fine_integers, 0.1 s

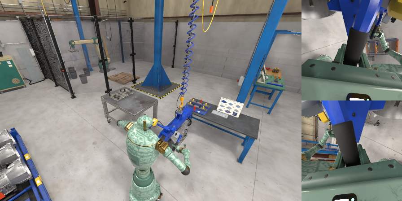R 385 -208 218, 18 95 -27, 46 -32 -83, 34. L 394 208 220, 20 -89 -40, -43 -45 79, 33. Base. Camera -742 -703 1616, 68 53 -50, 62 -79 0
38451,-20771,21765,-18452,-3191,-5051,3352,39421,20837,22036,19892,-3220,4919,3301,0,0,0

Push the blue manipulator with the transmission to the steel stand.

38395,-21302,21830,-18475,-3318,-5048,45,38823,20264,21997,19875,-3209,4840,32,15,0,3
